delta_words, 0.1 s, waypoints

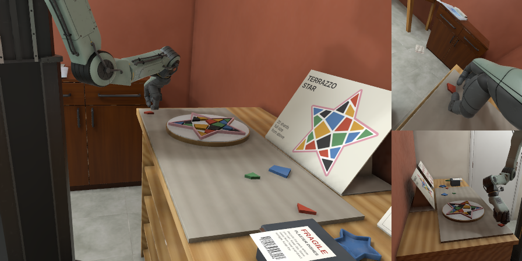R -162 373 1286, 0 100 0, -44 0 90, 13, tips 23 33 129, 23 79 131, 8 53 90, -14 48 80. Base. Camera 409, 2 34 94, 100 -7 0

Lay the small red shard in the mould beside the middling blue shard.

R left 2 down 2 away 2 tipaway 0t500500500i500500500m500500500r500500500 B500500500
